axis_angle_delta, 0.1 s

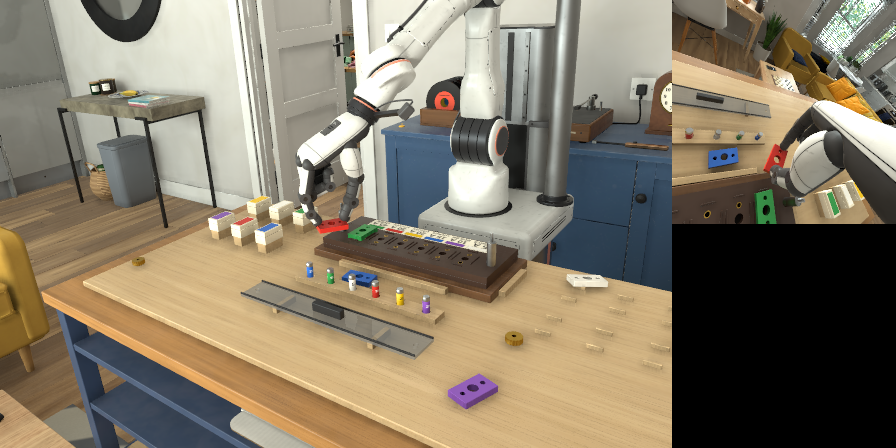R 574 -63 958, 2 -2 -100, 84 -55 3, 19, tips 22 39 175, 22 95 177, 9 64 89, -15 61 80, -31 59 72. Base. Camera 1372 619 1358, -71 -60 -37, -62 78 -7

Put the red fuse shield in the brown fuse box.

position: -2.0 1.8 0.2; rotation: 0.00 0.00 1.00 9.0; gripper: 0.4; thumb: 0.2 1.8 -0.5; index: 0.2 -1.7 -0.5; middle: 0.0 0.0 0.1; ring: 0.0 0.0 0.0; little: 0.1 0.0 0.0
